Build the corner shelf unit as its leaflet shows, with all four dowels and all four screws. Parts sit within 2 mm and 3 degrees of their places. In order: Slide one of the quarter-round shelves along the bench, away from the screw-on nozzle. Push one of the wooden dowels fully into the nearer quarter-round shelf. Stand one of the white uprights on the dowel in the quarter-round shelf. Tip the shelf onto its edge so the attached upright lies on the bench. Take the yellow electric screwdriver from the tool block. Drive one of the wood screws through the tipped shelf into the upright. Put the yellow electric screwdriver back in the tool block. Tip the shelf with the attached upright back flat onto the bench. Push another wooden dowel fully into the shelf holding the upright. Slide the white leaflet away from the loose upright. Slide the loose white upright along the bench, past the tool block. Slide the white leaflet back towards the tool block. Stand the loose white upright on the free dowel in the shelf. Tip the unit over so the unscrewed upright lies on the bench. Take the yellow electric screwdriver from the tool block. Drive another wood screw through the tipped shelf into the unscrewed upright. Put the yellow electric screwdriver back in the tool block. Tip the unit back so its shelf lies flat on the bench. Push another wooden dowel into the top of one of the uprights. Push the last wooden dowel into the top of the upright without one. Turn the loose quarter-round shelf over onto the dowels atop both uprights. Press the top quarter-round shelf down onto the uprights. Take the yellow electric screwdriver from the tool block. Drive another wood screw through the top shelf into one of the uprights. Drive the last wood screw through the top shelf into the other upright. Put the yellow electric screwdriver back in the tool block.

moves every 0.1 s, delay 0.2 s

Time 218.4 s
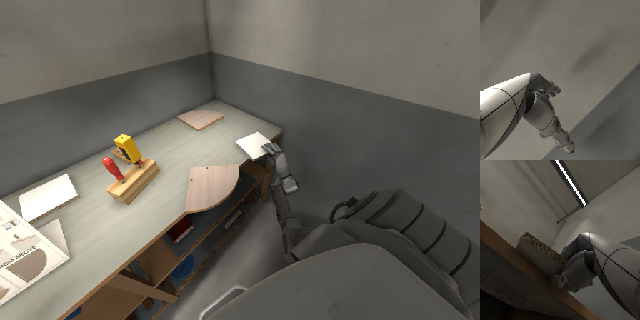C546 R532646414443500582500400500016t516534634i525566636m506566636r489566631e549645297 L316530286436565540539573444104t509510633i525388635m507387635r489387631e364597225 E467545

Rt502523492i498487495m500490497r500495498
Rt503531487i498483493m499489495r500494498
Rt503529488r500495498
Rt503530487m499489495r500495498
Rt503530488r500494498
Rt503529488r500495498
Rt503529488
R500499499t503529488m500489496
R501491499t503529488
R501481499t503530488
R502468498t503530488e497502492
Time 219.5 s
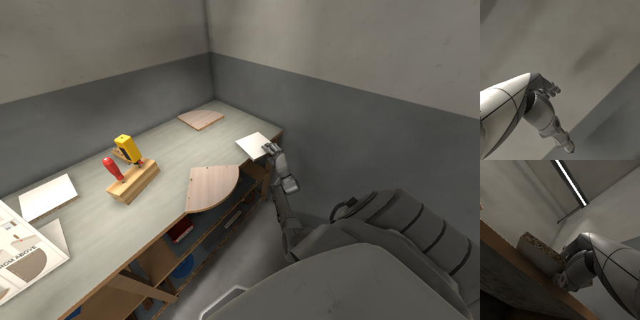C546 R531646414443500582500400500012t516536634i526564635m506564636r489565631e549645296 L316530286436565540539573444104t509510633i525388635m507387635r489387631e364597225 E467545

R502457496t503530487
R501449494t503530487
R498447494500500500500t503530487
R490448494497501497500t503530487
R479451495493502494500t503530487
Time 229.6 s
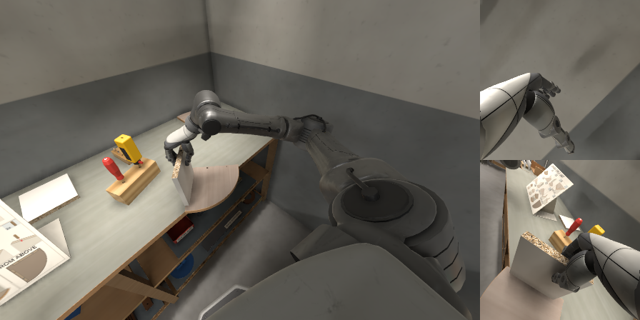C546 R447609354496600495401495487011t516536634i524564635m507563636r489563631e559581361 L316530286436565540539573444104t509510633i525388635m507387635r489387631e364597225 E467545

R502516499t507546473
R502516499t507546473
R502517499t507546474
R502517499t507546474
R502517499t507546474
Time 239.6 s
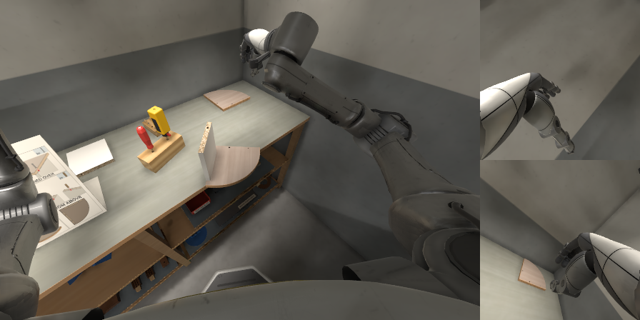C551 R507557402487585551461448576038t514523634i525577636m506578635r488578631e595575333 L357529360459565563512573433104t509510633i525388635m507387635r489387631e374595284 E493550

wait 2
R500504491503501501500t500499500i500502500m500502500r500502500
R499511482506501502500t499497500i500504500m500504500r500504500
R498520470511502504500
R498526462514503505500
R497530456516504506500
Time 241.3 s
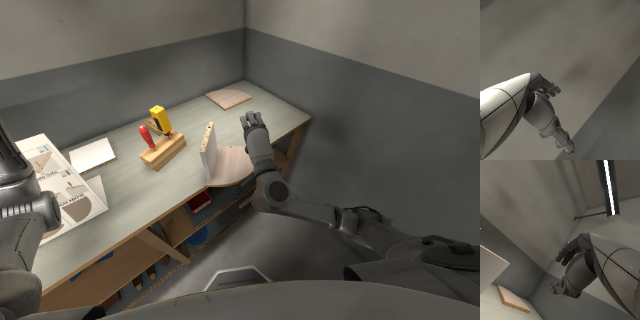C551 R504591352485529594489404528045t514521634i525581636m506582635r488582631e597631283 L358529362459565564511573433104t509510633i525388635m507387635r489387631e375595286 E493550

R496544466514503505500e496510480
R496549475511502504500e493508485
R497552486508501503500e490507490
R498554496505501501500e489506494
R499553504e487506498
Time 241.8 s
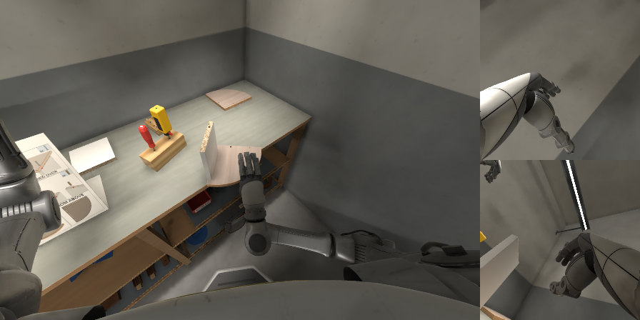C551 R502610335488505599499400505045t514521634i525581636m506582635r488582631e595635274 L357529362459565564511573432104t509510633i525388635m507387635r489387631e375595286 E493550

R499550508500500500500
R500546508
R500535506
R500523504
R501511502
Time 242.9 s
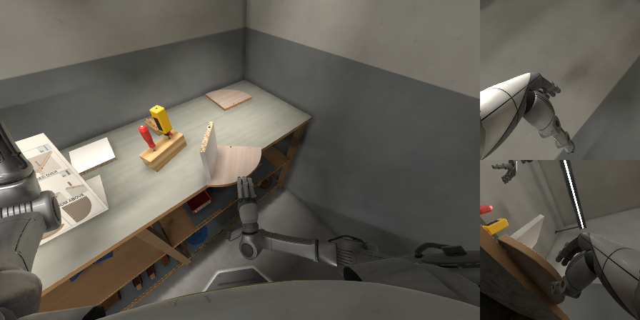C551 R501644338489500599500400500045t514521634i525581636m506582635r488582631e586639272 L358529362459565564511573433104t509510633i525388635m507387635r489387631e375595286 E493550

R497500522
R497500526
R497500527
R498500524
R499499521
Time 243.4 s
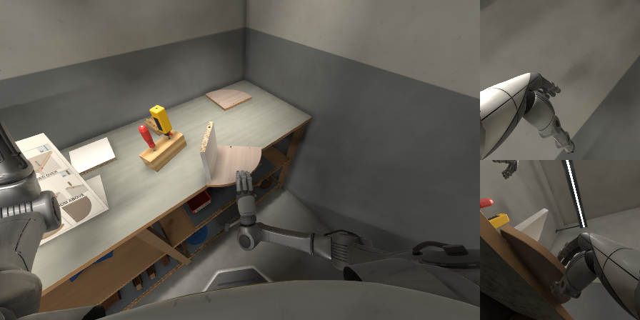C551 R499644347489500599500400500045t514521634i525581636m506582635r488582631e583639277 L357529362459565564511573432104t509510633i525388635m507387635r489387631e375595285 E493550

R500499516
R500499508500500501500
hold
R501499499
hold
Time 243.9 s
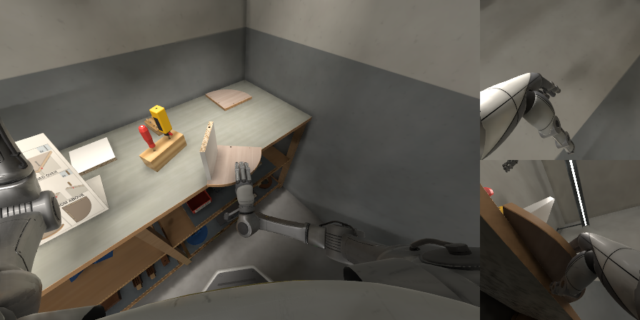C551 R498645357489500599500400500045t514521634i525581636m506582635r488582631e580638282 L358529362459565564511573432104t509510633i525388635m507387635r489387631e375595285 E493550

hold
hold
hold
R502499500
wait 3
Rt501504500i500496500m500497500r500497500
Rt501506500i500494500m500495500r500496500
R501500499r500496500
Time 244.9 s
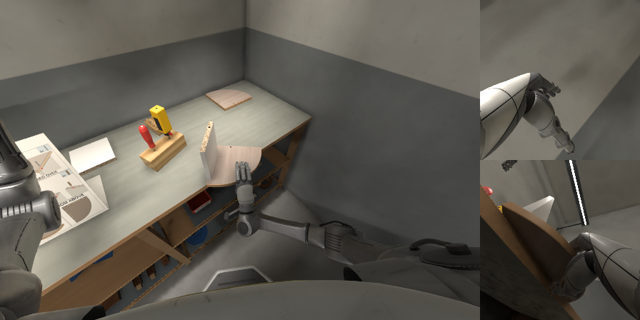C551 R498645357489500599501400500045t514521634i525581636m506582635r488582631e580638282 L358529362459565564511573433104t509510633i525388635m507387635r489387631e375595285 E493550

Rt501504500i500494500m500495500r500496500
Rt501503500i500494500m500495500r500496500
Rt501503500i500494500m500495500r500496500
Rt501503500i500494500m500495500r500496500
Rt501503500i500494500m500495500r500496500
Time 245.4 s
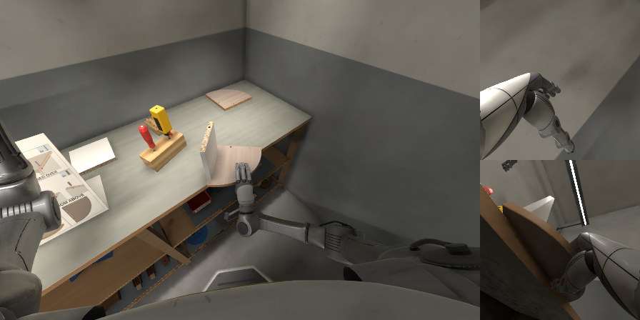C551 R498645357489500599501400500030t515527634i525573636m506575635r488576631e580638282 L358529362459565564511573433104t509510633i525388635m507387635r489387631e375595285 E493550

Rt501504500i500494500m500495500r500496500
Ri500499499m500495500r500496500
Rt501504500i500500499m500495500r500496500
Rt501504500m500501500r500496500
Rm500501499r500496500
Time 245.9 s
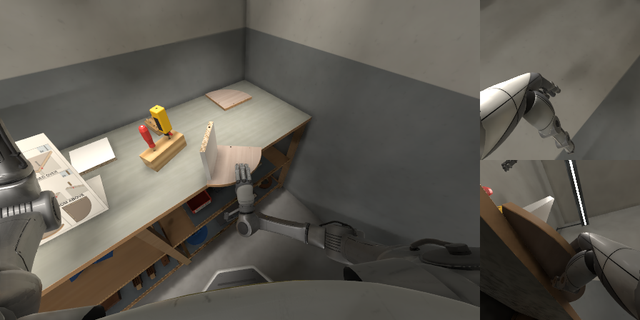C551 R498645357489500599501400500019t516532634i525567636m506568636r488570631e580638282 L358529362459565564511573433104t509510633i525388635m507387635r489387631e375595286 E493550

Rt501504500r500501500
hold
Rt499500500r500499500
Rt501517494i498489497m500494498r500497499
Rt504535483i497478491m500488495r500495498
Rt506545473i496472487m500485493r500493498
R501499499t506544474
Rt506543474m499486494
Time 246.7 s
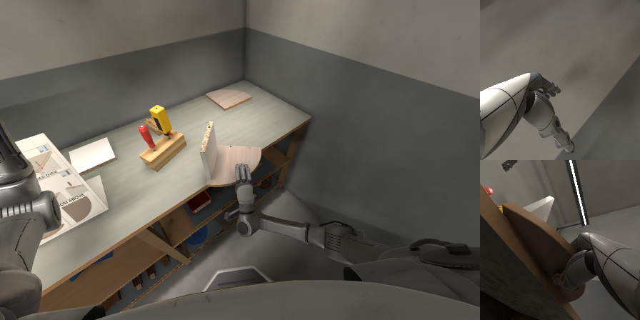C551 R498645357489500599500400500013t517538634i525567635m506568635r488568631e580638282 L358529362459565564511573433104t509510633i525388635m507387635r489387631e375595285 E493550

Rt506543474r501493498
Rt506543474
Rt506543474
Rt506543474
R500497499500500498500t506543474
R500493500499500494500t506543474
R499488500499500490500t506544474
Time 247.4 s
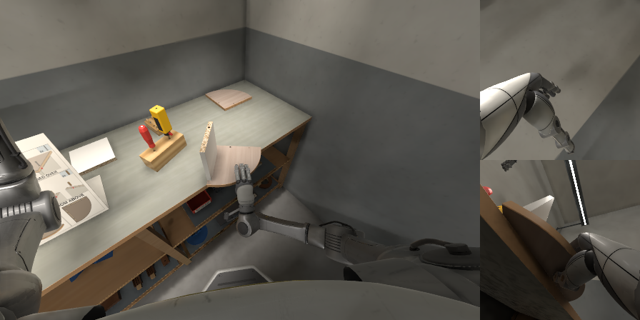C551 R498645357490500599501400500011t517539633i527566635m507567635r489567631e580638282 L358529362459565564511573433104t509510633i525388635m507387635r489387631e375595285 E493550

R499484499499500488500t506544474
R498483499499500486500t506544474r500493498
R497483499500500485500t506544474
R496484499500499486500t506544474
R496484499499499486500t506544474
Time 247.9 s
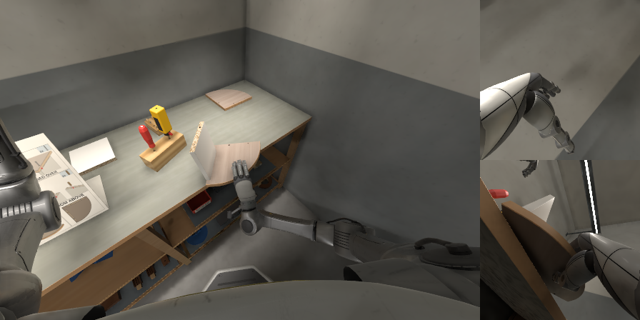C551 R497638357490504599480402502011t517539633i527566635m507567634r489567631e586635283 L358529362459565564511573433104t509510633i525388635m507387635r489387631e375595285 E493550

R495484500499500486500t506544474
R494485500500500486500t506544474i494473487
R493485500499500486500t506544474r500492497
R492485500499500486500t507544474
R492484500499500486500t507544474i497473488
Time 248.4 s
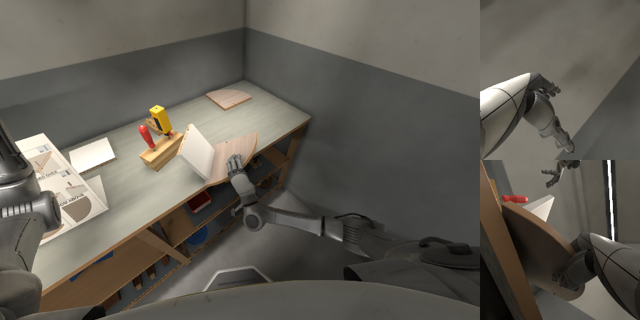C551 R493630357492508599453412504011t517539633i524566635m507567634r489567631e593631286 L358529362459565564511573433104t509510633i525388635m507387635r489387631e375595285 E493550

R491483499499499486500t506544474
R491483500499499487500t506544474
R491483500500500487500t506544474i498474488e498497508
R494482503500500487500t506544474
R500483507499501488500t506545473r500492497
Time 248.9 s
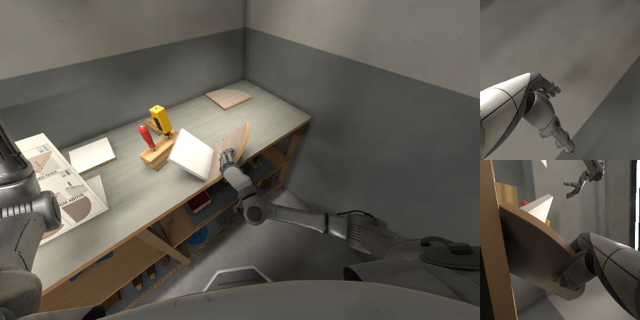C551 R488623358494512599431428505012t517538634i523565635m507567634r489567631e594629288 L358529362459565564511573433104t509510633i525388635m507387635r489387631e375595285 E493550

R509486512499501490500t506545474m499487495
R517489516500501493500t506545474
R521492518500502495500t506545474
R522494518500502495500t506545474i499475489
R521494518501502496500t506545474
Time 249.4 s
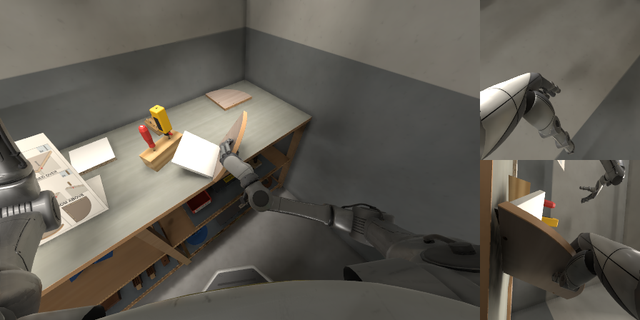C551 R493617365498515599418443507012t517538634i523565635m506567635r489568631e599625292 L358529361459565564511573433104t509510633i525388635m507387635r489387631e375595285 E493550

R521494518501501497500t506545474
R522495519500502497500t506545474m500487494e515483509
R522495519500502497500t506545474i503474488e515483509
R521495518501502496500t505545474
R521495518501501496500t505544474
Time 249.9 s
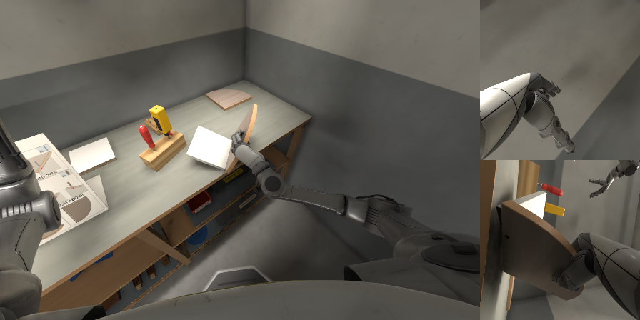C551 R504616375502515599413451509012t517538633i520565635m507567635r489568631e607617296 L358529361459565564511573433104t509510633i525388635m507387635r489387631e375595285 E493550

R520496519500501494500t505544474i497477489r499491497
R517499519499502492500t505545474i495478490
R510501516499502490500t505545474i494479491
R498503509498501488500t506546473i492481491
R489503504498501487500t506546473i494478490r500492497
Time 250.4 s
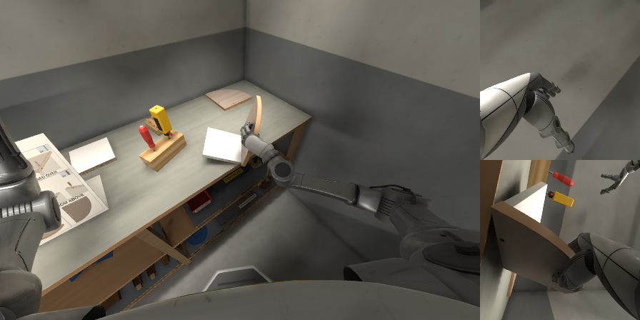C551 R512615385506515599409461511012t516537634i528564635m507566635r488568631e612611298 L357529361459565564511573433104t509510633i525388635m507387635r489387631e375595285 E493550

R485501502498501486500t506546473e490486524
R485499502497501486500t506546473i497477489r501493498
R485498502497501487500t506545474i501475489r501494498
R486499501498500488500t505545473i501475488
R490501501498500490500t505545474i497477490
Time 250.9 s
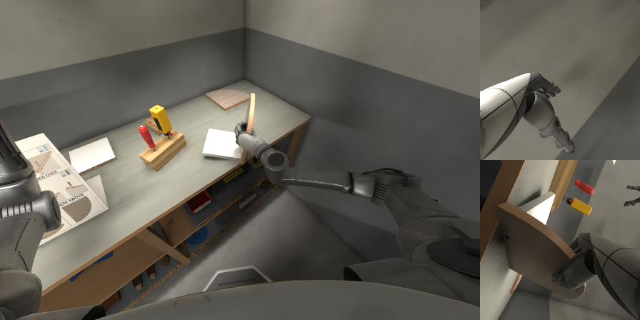C551 R506615387510516598402486513012t516538634i522565635m507566634r488566630e609603309 L358529362459565564511573433104t509510633i525388635m507387635r489387631e375595285 E493550

R495501500498500494500t506546473i491480491
Rt506546473m499489495
R500501499499500499500t506546473i493479490
Rt506546473i496477489
Rt506546473i498476489
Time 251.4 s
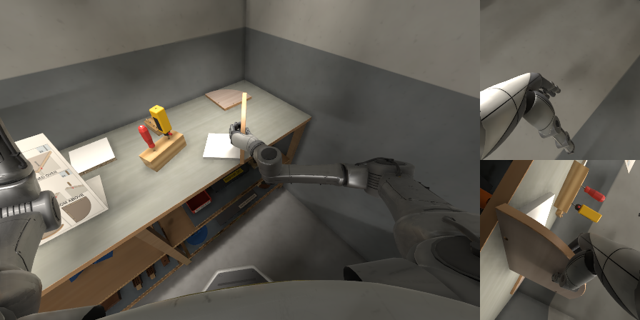C551 R502615388512517598401499512012t516537634i524565635m506566634r489566630e605599316 L357529362459565564511573433104t509510633i525388635m507387635r489387631e375595285 E493550

Rt506546473i500475489r500495498
Rt506546473i504474488
R501500499t505546473i503475488
Rt505546473i499476489
R501499499t505546473
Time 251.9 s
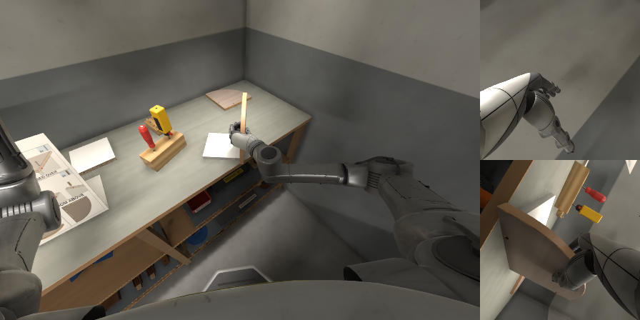C551 R502615388512517598401500512012t516537634i524565635m506566634r489566630e605598316 L358529362459565564511573433104t509510633i525388635m507387635r489387631e375595285 E493550

Rt505546473
Rt505546473i503474488
Rt505546473
Rt504546473i501475488
Rt504546473i498477490
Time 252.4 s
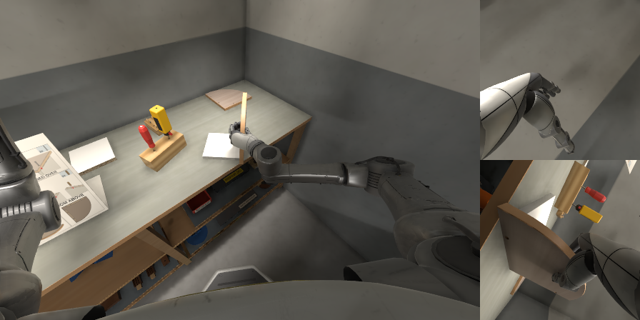C551 R502615388512517598401500512012t516538634i522565635m506566634r489566630e605598316 L358529361459565564511573432104t509510633i525388635m507387635r489387631e375595285 E493550

Rt504546473i495479491
Rt504546473i492481492
R501500499500500499500t502534484i494487495m500492497r500497499
Rt500510497i502495498m500497499r500498500
Rt500499500i503499500m500499500r500499500
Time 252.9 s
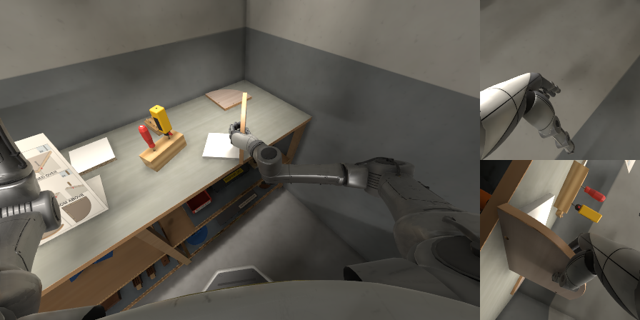C551 R502615388512517598401500512012t517538633i527566635m506566634r489567630e605599316 L358529361459565564511573433104t509510633i525388635m507387635r489387631e375595285 E493550

Rt500499500i502500500m500500499r500500499
Rt500499500i502500500m500501500r500501500
Rr500502500
Rt500497499i502502499m500503500r500504500
Rt499492499i499507499m500508500r500508500
Rt498489500i496511500m500512501r500511501
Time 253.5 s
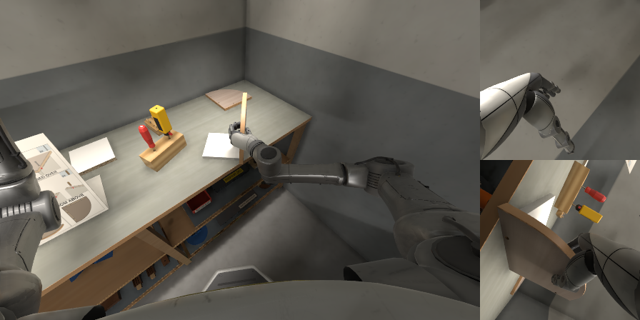C551 R502615388512517598401500513016t516535634i532567635m507568634r489568630e605599316 L358529361459565564511573433104t509510633i525388635m507387635r489387631e375595285 E493550

Rt498489501i495512501m500513501r500512501
Rt498490501i497510501m500511501r500512501
Ri497506500m500506500r500507500
Rm500502500r500502500
Rt500499500i498501500m500499500r500499500
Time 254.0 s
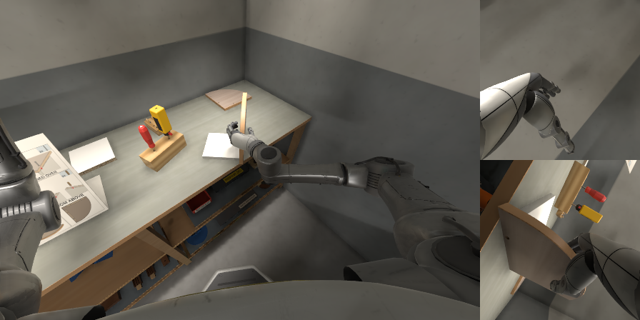C551 R502615388512517598401500513043t514522634i528580635m507583635r489583631e604599316 L358529361459565564511573433104t509510633i525388635m507387635r489387631e375595285 E493550

Ri499500500m500498500r500498500
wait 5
R500498499
hold
hold
R501500497
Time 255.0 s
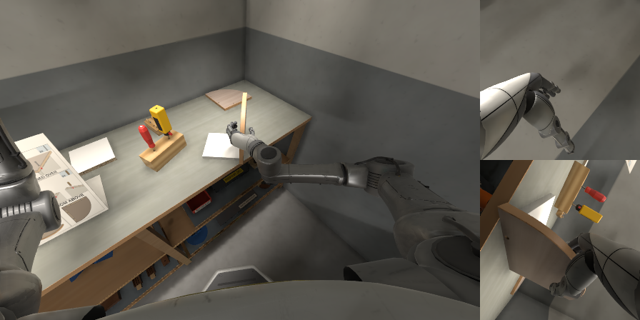C551 R502615388512517598401500513049t513518634i525583635m507583635r489584631e604599316 L358529361459565564511573433104t509510633i525388635m507387635r489387631e375595285 E493550

R500499490
R499497482
R497494471
R496491465500501501500
R497481475498504506500e494505500
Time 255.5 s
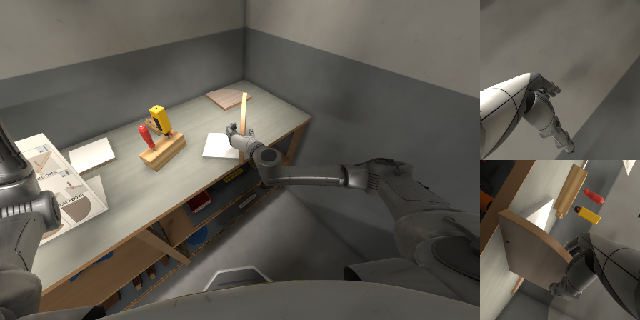C551 R502615384512517598401500513049t513518634i525583635m507583635r489584631e605600315 L358529361459565564511573432104t509510633i525388635m507387635r489387631e375595285 E493550

R499471492496507511500
R501466510495509513500
R502467521494510514500
R502466525494510514500
R503466524494509514500e486492514
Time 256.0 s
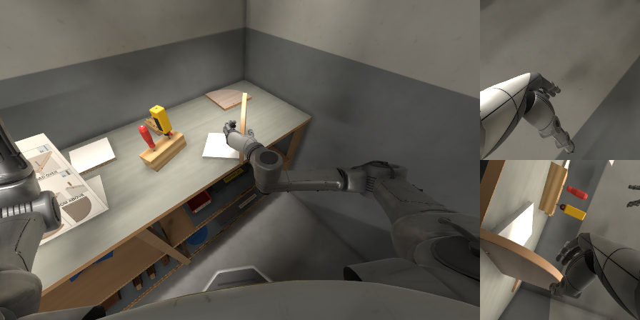C551 R501604376518524595403488521048t513518634i525583635m507583635r489584631e602602316 L358529362459565564511573433104t509510633i525388635m507387635r489387631e375595285 E493550

R504467521494508515500e488491513
R505467520494508515500e488491512
R506469517493508515500e488493511
R506471516493507515500e489493510
R506472514493506515500e490493509
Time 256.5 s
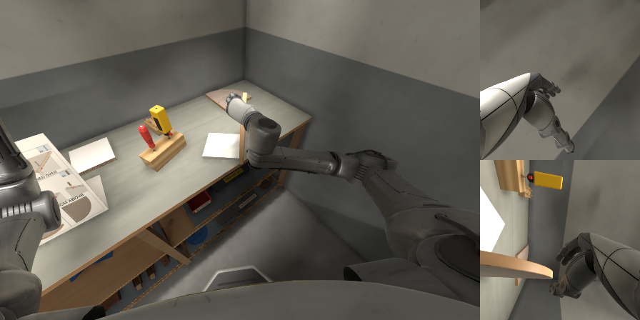C551 R502586390524544587416465541048t513518634i525583635m507583635r489584631e593597323 L358529361459565564511573433104t509510633i525388635m507387635r489387631e375596285 E493550

R507472513492506516500e491492509
R507473511492505516500
R507473510492505515500
R506475508492504515500
R506476507491503515500
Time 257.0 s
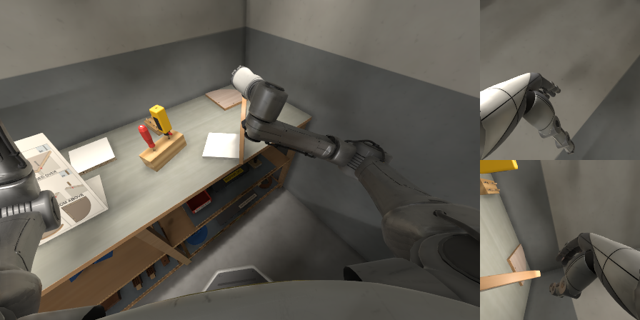C551 R505574396519561577431452555048t513518634i525583635m507583635r489584631e589593327 L358528361459565564511573433104t509510633i525388635m507387635r489387631e375595285 E493550

R506478505491502515500
R507479504491502515500
R506479503491502516500
R506480503491501516500
R505483502491501514500
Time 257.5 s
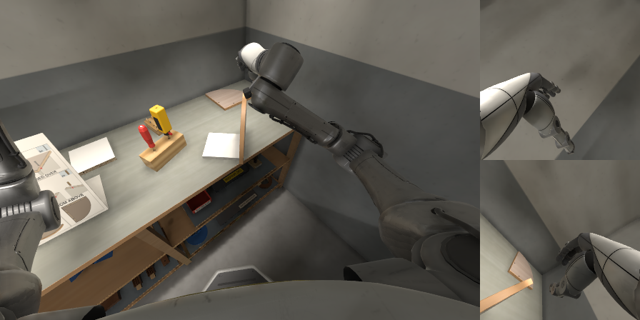C551 R507563400503577564449446567048t513518634i525583635m507583635r489584631e586590330 L358528361459565564511573433104t509510633i525388635m507387635r489387631e375595285 E493550

R505485501493501511500
R504490500496501506500
R502496500499500502500
hold
hold
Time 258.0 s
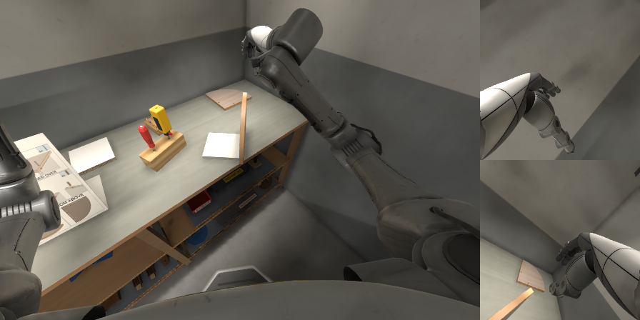C551 R508555401487584553462447576048t513518634i525583635m507583635r489584631e583588332 L358528361459565564511573433104t509510633i525388635m507387635r489387631e375595285 E493550

E502499
E519488
E547470
E577450
E593440
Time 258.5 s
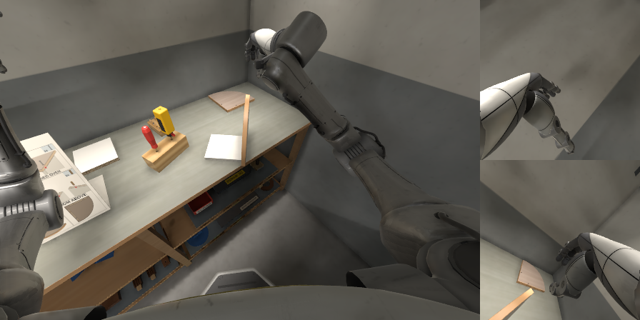C550 R514555400488584553465446577048t513518634i525583635m507583635r489584631e587588329 L362529366461565565509573432104t509510633i525388635m507387635r489387631e377596289 E495549

E588443
E562460
R501499498
hold
hold
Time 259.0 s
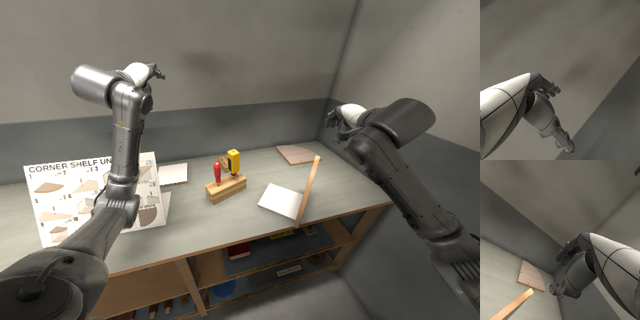C534 R582561376511584553499446584048t513518634i525583635m507583635r489584631e619594281 L430534408492565575480573434104t509510633i525388635m507387635r489387631e411601332 E519533

hold
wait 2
R493500501499499500500t500499500i500501500m500501500r500501500
R484501505497497500500t499495500i500504500m500505500r500504500
R472502509494494500500t499492500i500508500m500508500r500508500
R462503513493492500500t498490500i500510500m500510500r500510500
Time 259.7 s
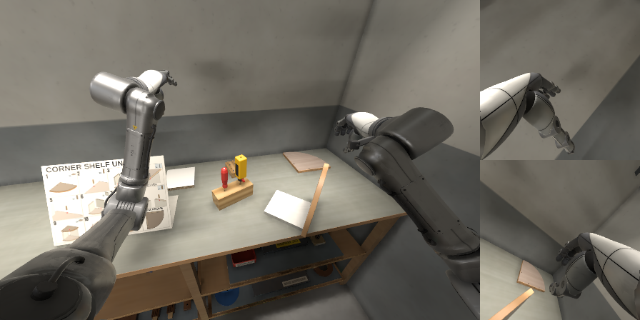C533 R584561375512584553500447585049t513518634i525583635m507583635r489584631e619594280 L433534409493565575479573435104t509510633i525388635m507387635r489387631e413601334 E520533

R456503515492491499500e480484524
R453504515491490499500e478482525
R453504515491490499500
R453504516491490500500
R453504516491490500500
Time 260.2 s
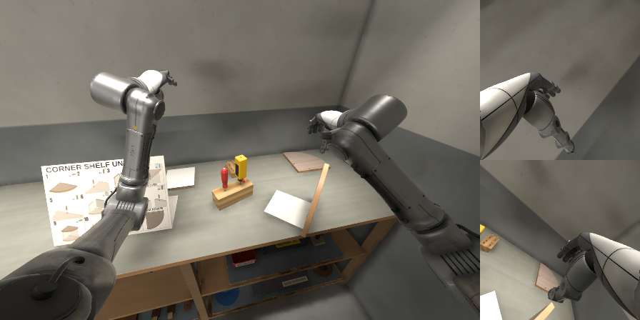C533 R561564383506591540485461591070t512508634i525594635m507594635r489595631e607585294 L433535409493565575479573435104t509510633i525388635m507387635r489387631e413601333 E520533

R453504516491490499500
R453504516492490499500
R452504515492490500500
R453504515492490500500
R453504516491490500500e464471517
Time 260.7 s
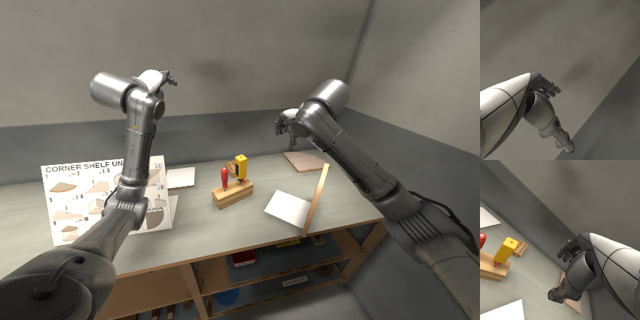C533 R538567391502597526470476592071t511507634i525594635m507594635r489595631e593577304 L433534409493565575479573435104t509510633i525388635m507387635r489387631e413601333 E520533

R452504517491491500500e465465514
R453504516492491500500e459467513
R455508515493491500500
R458515514493491500500
R472526510496494500500
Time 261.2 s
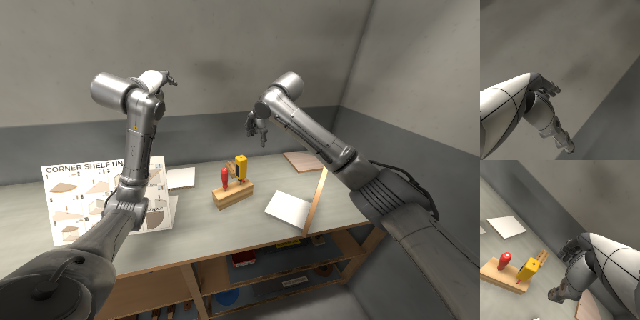C533 R510571400500600507452494587071t511507634i525594635m507594635r489595631e568559313 L433535409493565575479573435104t509510633i525388635m507387635r489387631e413601333 E520533

R487534504498497500500
R498532500500499501500
R501522499
R501511498
hold
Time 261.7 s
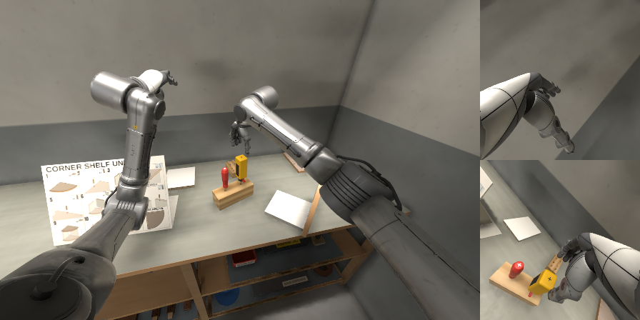C534 R499584404501600500445501584071t511507634i525594635m507594635r489595631e560561313 L433535409493565575479573435104t509510633i525388635m507387635r489387631e414601333 E520533

hold
hold
hold
hold
hold
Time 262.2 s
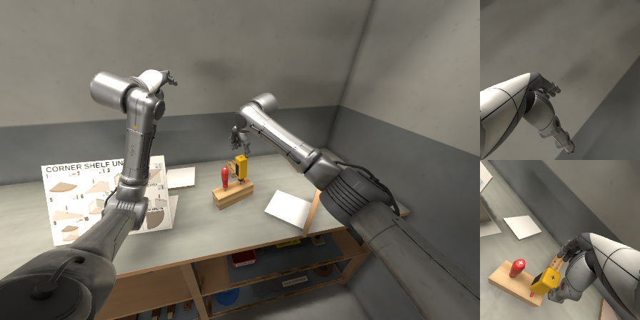C534 R499587404500600501445500584071t511507634i525594635m507594635r489595631e560564313 L433534409493565575479573435104t509510633i525388635m507387635r489387631e414601333 E520533

R502498498
hold
hold
hold
R500508497
R500518496
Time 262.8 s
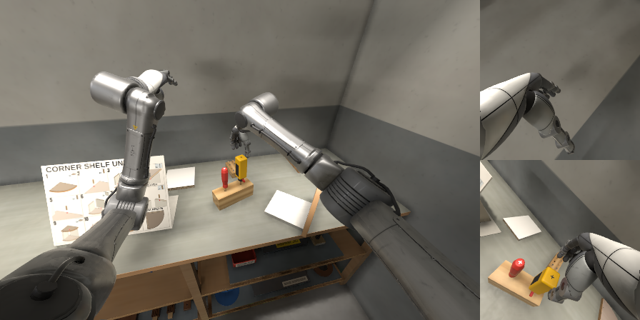C534 R499587404500600501445500584071t511507634i525594635m507594635r489595631e560564313 L433534409493565575479573435104t509510633i525388635m507387635r489387631e414601333 E520533

R500530496
R500537498
R500542498
R501541498
R501533498
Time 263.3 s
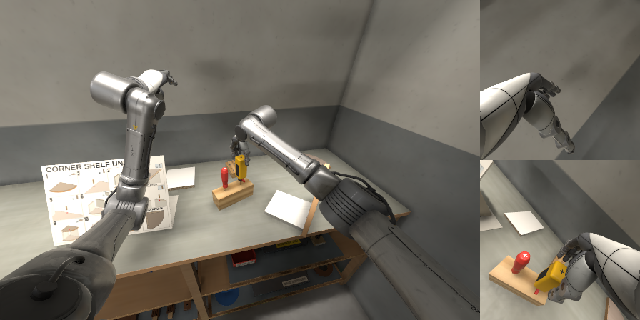C534 R499599403500600500445500584071t511507634i525594635m507594635r489595631e561572311 L433534409493565575479573435104t509510633i525388635m507387635r489387631e414601333 E520533

R501522498
R500510498
R501503498
hold
R501499498
